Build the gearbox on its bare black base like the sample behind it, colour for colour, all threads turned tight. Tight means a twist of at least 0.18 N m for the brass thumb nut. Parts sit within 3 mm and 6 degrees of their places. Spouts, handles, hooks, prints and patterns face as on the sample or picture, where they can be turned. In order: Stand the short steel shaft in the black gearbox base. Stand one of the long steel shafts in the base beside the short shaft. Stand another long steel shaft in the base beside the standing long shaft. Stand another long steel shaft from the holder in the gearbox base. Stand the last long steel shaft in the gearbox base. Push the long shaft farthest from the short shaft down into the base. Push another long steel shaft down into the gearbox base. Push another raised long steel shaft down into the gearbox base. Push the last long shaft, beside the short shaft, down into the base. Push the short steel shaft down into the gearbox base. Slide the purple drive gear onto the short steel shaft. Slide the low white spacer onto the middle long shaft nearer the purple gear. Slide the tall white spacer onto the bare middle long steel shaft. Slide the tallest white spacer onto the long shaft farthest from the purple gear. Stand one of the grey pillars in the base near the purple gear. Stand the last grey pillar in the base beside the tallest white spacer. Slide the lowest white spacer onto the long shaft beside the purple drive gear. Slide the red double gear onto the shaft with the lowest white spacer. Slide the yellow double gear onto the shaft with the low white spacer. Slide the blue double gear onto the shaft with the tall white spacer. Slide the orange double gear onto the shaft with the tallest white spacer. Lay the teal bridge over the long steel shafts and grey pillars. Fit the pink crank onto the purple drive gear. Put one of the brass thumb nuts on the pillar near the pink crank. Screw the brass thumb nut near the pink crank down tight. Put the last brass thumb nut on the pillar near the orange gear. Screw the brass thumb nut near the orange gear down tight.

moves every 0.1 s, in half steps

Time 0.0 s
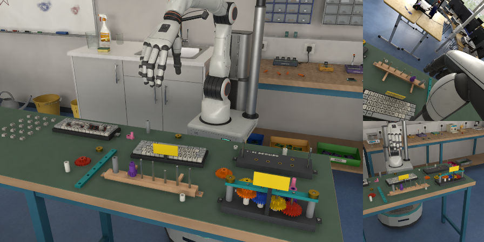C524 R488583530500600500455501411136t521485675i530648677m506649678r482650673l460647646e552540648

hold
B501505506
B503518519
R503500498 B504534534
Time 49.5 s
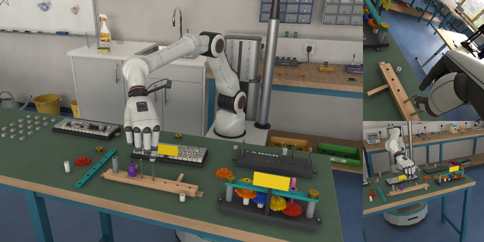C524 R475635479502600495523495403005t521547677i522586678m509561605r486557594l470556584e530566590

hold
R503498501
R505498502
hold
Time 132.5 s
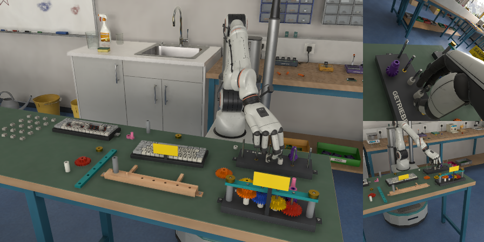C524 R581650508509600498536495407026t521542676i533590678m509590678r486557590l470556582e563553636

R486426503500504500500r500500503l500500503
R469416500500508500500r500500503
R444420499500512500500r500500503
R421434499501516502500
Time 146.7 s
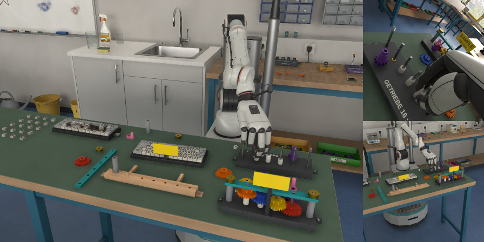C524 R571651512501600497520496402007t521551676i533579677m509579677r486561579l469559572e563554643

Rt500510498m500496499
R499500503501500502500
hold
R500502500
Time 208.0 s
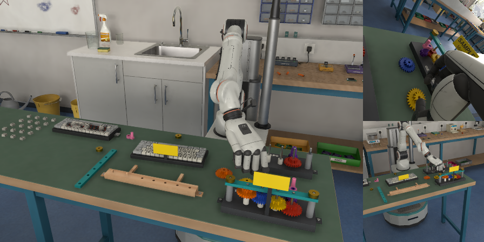C524 R557655479503600497542496409024t523535655i524598657m509562605r486557594l469555585e557555603

R487522495
hold
hold
hold
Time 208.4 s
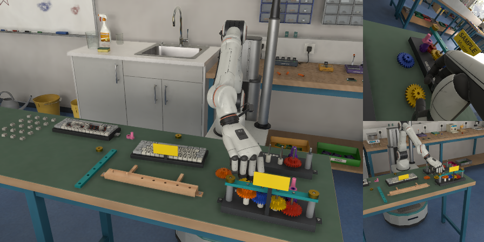C524 R555658478502600497542496409024t524535655i524598657m509562605r486557594l469555585e557555602

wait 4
R501498502
hold
hold
hold
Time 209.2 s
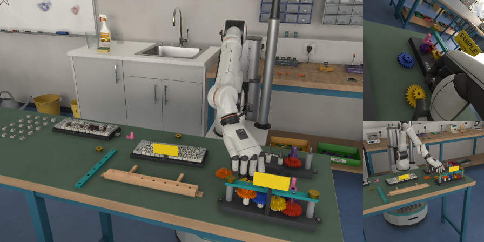C524 R556658478502600497542496409024t524535655i524598657m509562605r486557594l469555585e557555602

R499514503500496500500
R501528502500492500500
R500524500
hold
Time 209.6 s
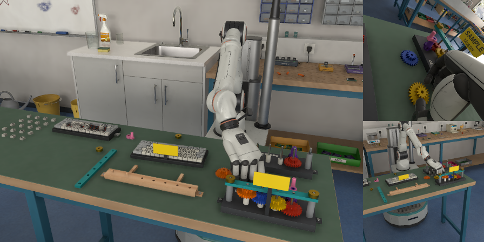C524 R556663478502600497545496411024t524535655i524598657m509562605r486557594l469555585e556556599

hold
hold
R499498503t500504500i500497500
Rt501506500i501495500
R499498503i501495500
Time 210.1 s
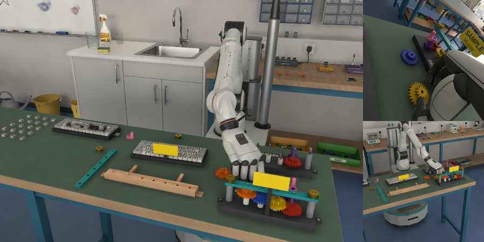C524 R556663478502600497545496411021t524537655i524596657m509562605r486557594l469555585e556556599

Ri500495500
Rt500502500i500495500
Ri500495500
Rt500503500i501494500
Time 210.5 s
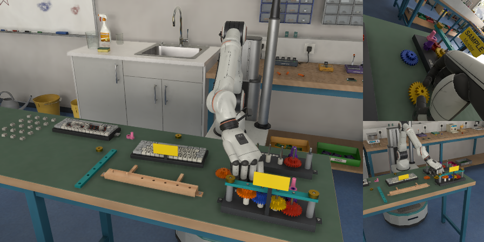C524 R556663478502600497545496411014t524541655i525590657m509562605r486557594l469555585e556556599

Rt500503500i500499500
Rt500501499i500498499m500500499r500500499l501500499
Rt500503498i500496497m500500496r500501497l501501497
Rt500502498m500499495r500500496l501501496
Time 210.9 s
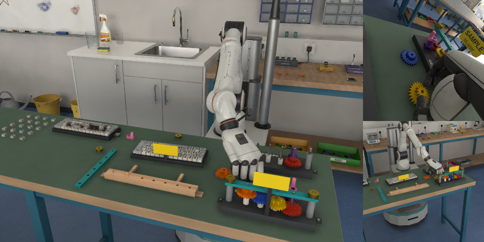C524 R556663478502600497545496411013t524541655i525588657m509562603r486557592l470556583e556556599

Rt501505498i501494498m500500495r500500496l501501496
Rt501504499i501496499m500500495r500500496l501501496
Rm500500496r500500496
Rt500504499m500500496r500501496l500501497
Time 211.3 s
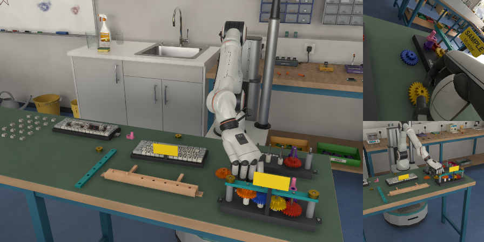C524 R556663478502600497545496411012t525541655i525588657m509562597r486557587l470557578e556556599

Rm500501497r499501497
hold
Rr499502498l500500499
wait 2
R499490503
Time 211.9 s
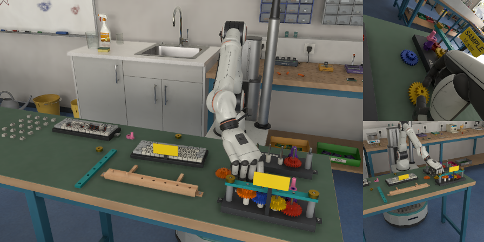C524 R556663478502600497545496411013t524541655i525588657m509563594r486559583l469558576e556556599

R502480504
R509468509
R521460516
R536448527
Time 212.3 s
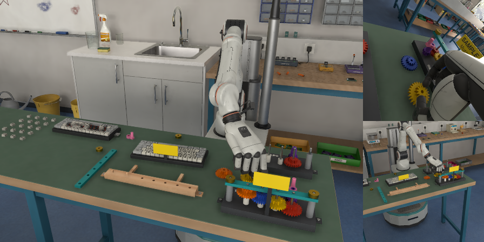C524 R559656480502600497545496411013t524541655i525588657m509563594r486559583l469558576e557555603

R549436536
R557432543t501505498i501495498m500500498l501501499
R563432547t501506498m500500497r500501498l500501498
R563430547i501494498m500501497r500501497l500501497
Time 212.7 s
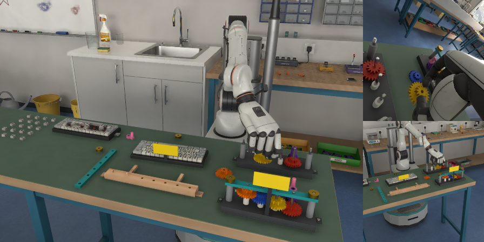C524 R572641489502600496545496411013t525541655i525588657m509563592r486560582l469559574e561552617

R563430547t501507497i501493497m500501497r500501497
R560436544502500499500t501508497
R553448540
R545472531r500501499
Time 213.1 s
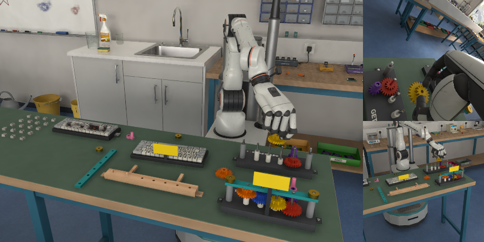C524 R584628499501600496544496411013t525541655i525588657m509564589r486560580l469559573e562552631

R530496521502500499500i501492496
R515504513
hold
Rt500507498i501493497
